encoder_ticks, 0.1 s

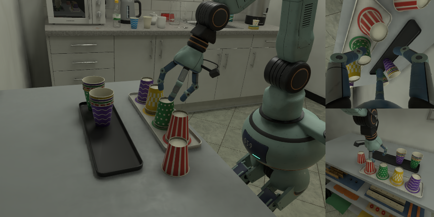R joints -1 -7 122 -2 31 2, 427 5 995, 40 -1 -92, 92 2 40, 71, tips 0 -43 147, 38 22 147, -38 22 147. Torso joints 181. Base. Camera 756 667 1306, -37 -82 -44, -92 38 7
2033,1967,3438,2020,2396,2071,71,0,-43,147,38,22,147,-38,22,147,181,0,0,2048

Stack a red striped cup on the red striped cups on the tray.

1951,1994,3414,1995,2393,2105,71,0,-42,147,38,22,147,-38,22,147,181,0,0,2048
